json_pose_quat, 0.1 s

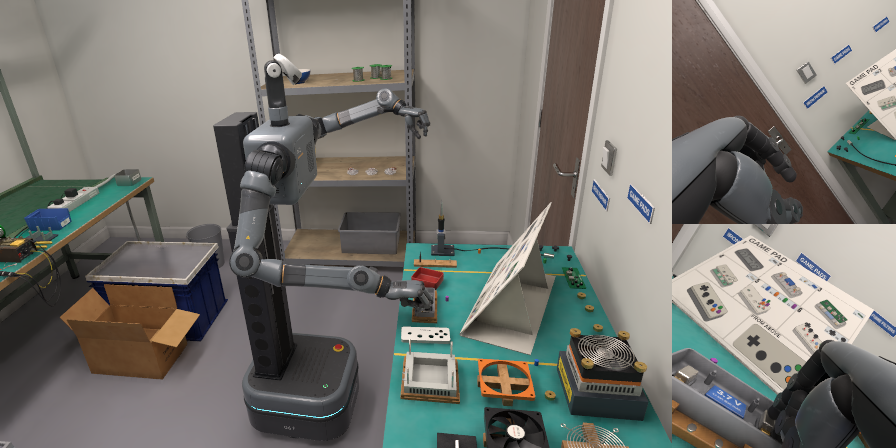R 566 -336 38, 51 7 -86, 86 1 51, 0, tips 23 43 81, 23 47 124, 6 44 75, -13 40 67. L 498 422 355, 37 -22 -90, -86 27 -42, 7, tips 16 -29 124, 25 -63 125, 6 -44 75, -13 -40 67. Base. Camera 646 -1534 910, -24 87 -44, 97 23 -8
{"right": {"position": [0.566, -0.336, 0.038], "rotation": [0.165, 0.672, 0.690, 0.211], "gripper": 0.000, "thumb": [0.023, 0.043, 0.081], "index": [0.023, 0.047, 0.124], "middle": [0.006, 0.044, 0.075], "ring": [-0.013, 0.040, 0.067]}, "left": {"position": [0.498, 0.422, 0.355], "rotation": [0.091, -0.568, 0.793, -0.201], "gripper": 0.007, "thumb": [0.016, -0.029, 0.124], "index": [0.025, -0.063, 0.125], "middle": [0.006, -0.044, 0.075], "ring": [-0.013, -0.040, 0.067]}, "base": [0.000, 0.000, 0.000]}

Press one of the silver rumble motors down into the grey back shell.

{"right": {"position": [0.558, -0.332, 0.044], "rotation": [0.165, 0.672, 0.690, 0.210], "thumb": [0.024, 0.043, 0.080], "ring": [-0.013, 0.040, 0.068]}, "left": {"position": [0.498, 0.422, 0.356], "index": [0.025, -0.062, 0.125], "middle": [0.006, -0.044, 0.074], "ring": [-0.013, -0.041, 0.066]}}
